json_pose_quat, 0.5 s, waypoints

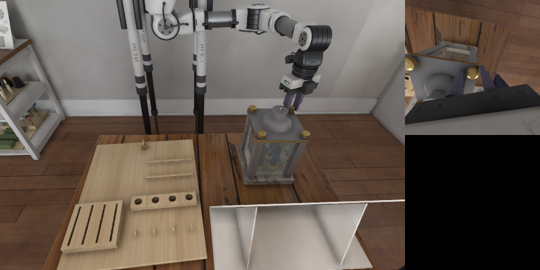R 595 419 223, 1 1 -100, -35 94 0, 33. Base. Camera 1183 65 646, -74 8 -67, 8 100 3
{"arm": {"position": [0.595, 0.419, 0.223], "rotation": [0.003, -0.179, 0.984, 0.002], "gripper": 0.033}, "base": [0.000, 0.000, 0.000]}

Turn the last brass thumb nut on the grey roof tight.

{"arm": {"position": [0.595, 0.418, 0.224], "rotation": [0.003, -0.671, 0.742, 0.000]}}
